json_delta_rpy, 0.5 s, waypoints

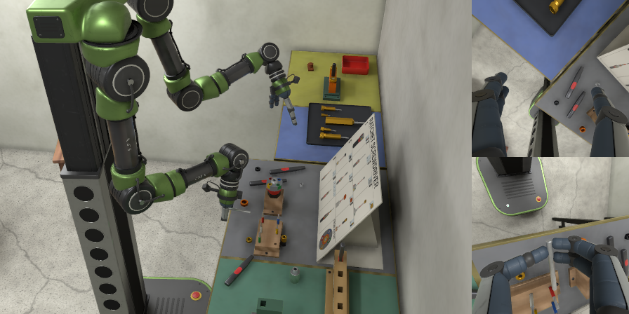R 313 -13 925, -8 33 -94, 14 94 32, 3, tips 0 -10 129, 12 10 130, -12 10 131. L 511 399 1045, 14 4 -99, 50 -86 4, 126, tips 0 75 145, 12 -74 147, -12 -74 147. Base. Camera 424 -1361 2223, -4 78 -62, 100 4 -2

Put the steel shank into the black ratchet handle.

{"right": {"position": {"x": 10.0, "y": 0.4, "z": 35.0}, "rotation": {"roll": 12.7, "pitch": 8.5, "yaw": -14.2}, "grip": 0.00, "thumb": {"thumb_x": 0.0, "thumb_y": 8.8, "thumb_z": -5.2}, "index": {"index_x": 0.0, "index_y": -8.0, "index_z": -5.0}, "middle": {"middle_x": 0.0, "middle_y": -8.0, "middle_z": -5.0}}, "left": {"position": {"x": 0.9, "y": -0.1, "z": -0.3}, "rotation": {"roll": 0.1, "pitch": 0.0, "yaw": 0.0}}, "base": {"forward": -0.4, "left": 0.6, "turn_left": 0.0}}
